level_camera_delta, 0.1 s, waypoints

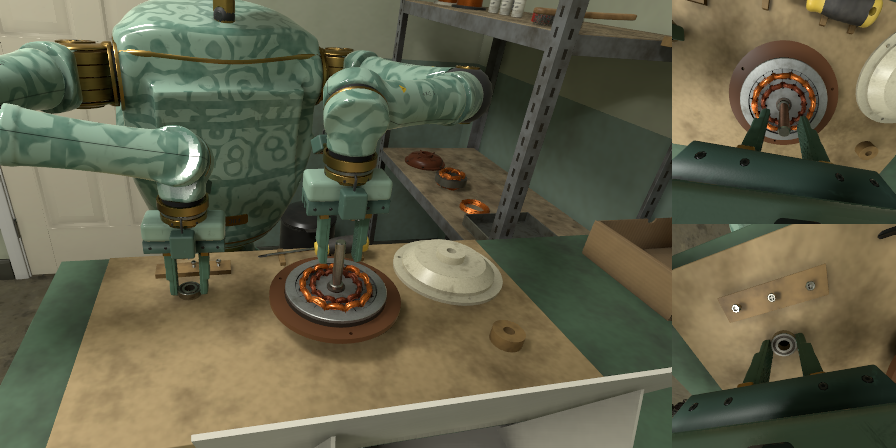R -188 442 566, 0 100 -1, 98 0 19, 33. L 37 348 545, 0 100 0, 97 0 22, 40. Base. Camera 471, 4 48 87, 100 -9 0

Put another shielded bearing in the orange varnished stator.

R518477497500500500490 L516459512501500499509 B500500500
